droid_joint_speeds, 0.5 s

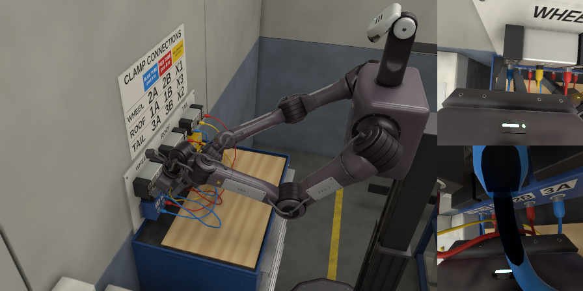R joints 59 -7 -69 35 -25 -23 106, 705 136 82, 58 40 -71, -1 -87 -50, 13. L joints 38 3 8 75 -20 -83 12, 711 266 204, 50 -1 -86, -2 -100 1, 13. Torso joints 945. Base. Camera 234 1130 1085, 23 -78 -58, -96 -29 0

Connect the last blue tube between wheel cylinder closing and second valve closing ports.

[0.06, -0.14, 0.02, -0.30, 0.02, 0.13, -0.07, 1.00, 0.07, 0.02, -0.03, -0.13, 0.02, 0.07, 0.00, 1.00, 0.000, 0.000, 0.000, 0.000]
